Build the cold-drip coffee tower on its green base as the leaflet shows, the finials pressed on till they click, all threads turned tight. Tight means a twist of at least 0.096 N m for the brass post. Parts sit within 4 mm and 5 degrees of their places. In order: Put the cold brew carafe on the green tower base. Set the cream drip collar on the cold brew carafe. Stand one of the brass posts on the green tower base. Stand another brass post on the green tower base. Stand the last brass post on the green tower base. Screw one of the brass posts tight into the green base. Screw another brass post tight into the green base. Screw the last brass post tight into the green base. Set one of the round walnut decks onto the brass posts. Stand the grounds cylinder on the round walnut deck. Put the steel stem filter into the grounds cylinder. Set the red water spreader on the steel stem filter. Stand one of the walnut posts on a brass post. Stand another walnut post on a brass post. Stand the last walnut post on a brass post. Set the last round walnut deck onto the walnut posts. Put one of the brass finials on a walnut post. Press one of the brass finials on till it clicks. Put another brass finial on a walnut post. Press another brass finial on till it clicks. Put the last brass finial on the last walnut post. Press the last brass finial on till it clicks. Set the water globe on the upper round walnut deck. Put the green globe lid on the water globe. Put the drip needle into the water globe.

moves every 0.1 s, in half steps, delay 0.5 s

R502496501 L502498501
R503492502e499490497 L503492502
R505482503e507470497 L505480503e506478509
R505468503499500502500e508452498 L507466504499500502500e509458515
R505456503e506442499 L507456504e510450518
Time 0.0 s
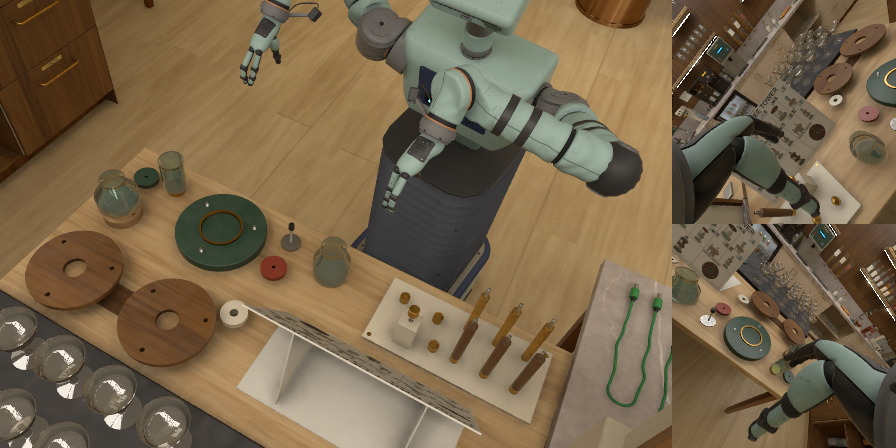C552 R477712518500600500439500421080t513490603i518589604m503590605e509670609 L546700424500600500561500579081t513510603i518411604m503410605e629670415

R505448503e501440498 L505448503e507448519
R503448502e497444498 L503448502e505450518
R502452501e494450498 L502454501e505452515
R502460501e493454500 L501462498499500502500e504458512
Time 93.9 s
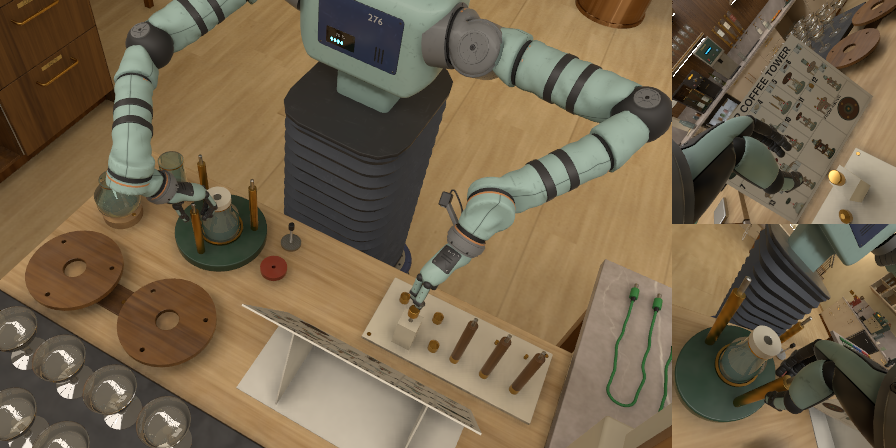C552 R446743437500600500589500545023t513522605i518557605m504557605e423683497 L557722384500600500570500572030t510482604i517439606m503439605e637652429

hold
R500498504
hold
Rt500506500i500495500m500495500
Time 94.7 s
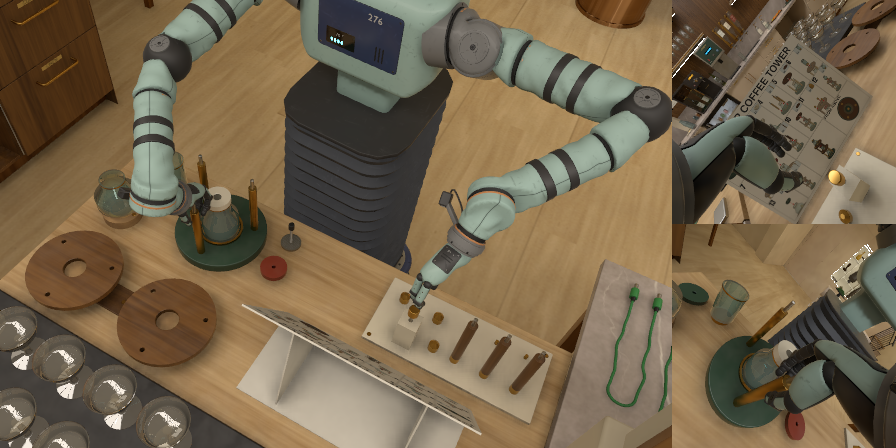C552 R446743437500600500550500587023t513522605i518557605m504557605e434681485 L557722384500600500570500572030t510482604i517439606m503439605e637652429

Rt500504499i500499500m500499500
Rt501511497i500497498m500499499
Rt501517495i499493497m500498498
Rt502520493i499490496m500495497
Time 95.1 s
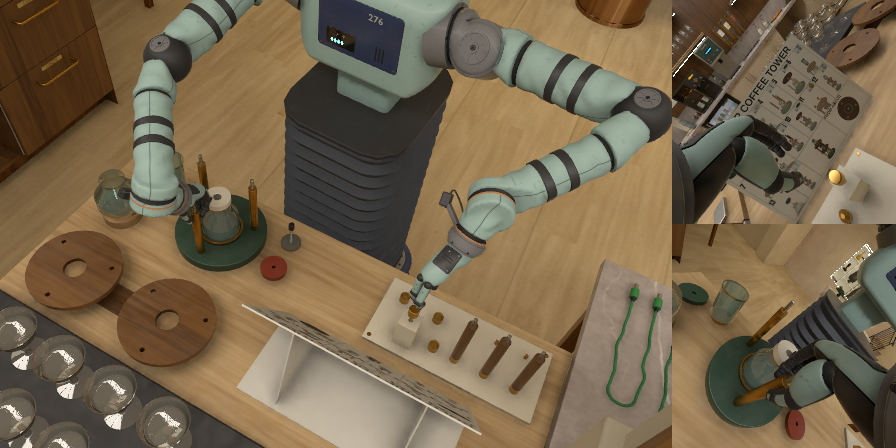C552 R446743437500600500550500587014t513526605i518553605m504552605e434681485 L557722383500600500570500572030t510482604i517439606m503439605e637652429

hold
R501496506500520500500t501513496i500493498m500496499
R501496506500562500500
R502496504498594499500t501515495i500492497m501495498
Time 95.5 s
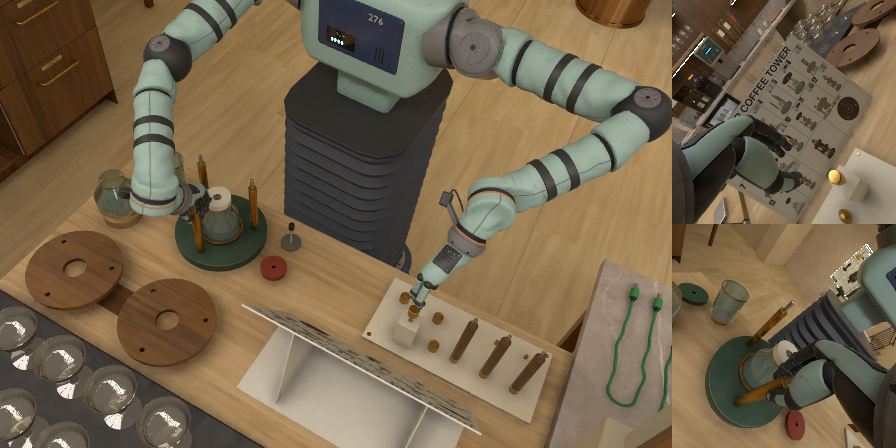C552 R446743437500600500550500587012t513526605i518551605m503551605e434681485 L557722384500600500570500572030t510482604i517439606m503439605e637652429

R501496506498604499500t501517494i499491496e442508565
R501496506499606497500i499490496
R502496504499606497500i499491497
R501496503499606497500m500494497
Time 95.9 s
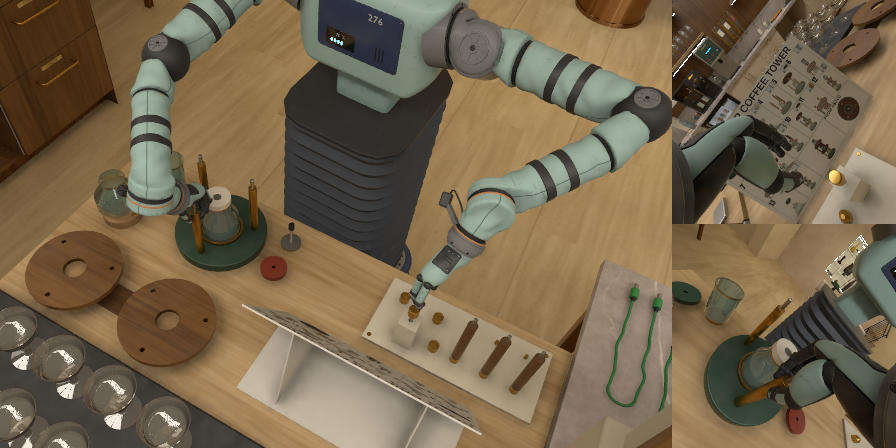C552 R446743437500600500560500580011t513527605i518550605m503551605e433681486 L557722383500600500570500572030t510482604i517439606m503439605e637652429

R501496503499606497500e458496580
R502496501498606499500
R499496502498606499500
R499496502498604499500
